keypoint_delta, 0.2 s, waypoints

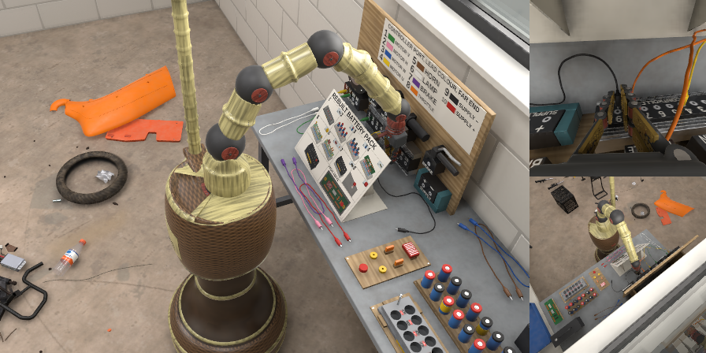R 501 1406 1455, 12 98 16, -37 -11 92, 12. Base. Camera 1483, 1 72 69, 100 -1 0

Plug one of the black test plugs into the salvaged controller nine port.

R500500499498499505503500494 B500500500
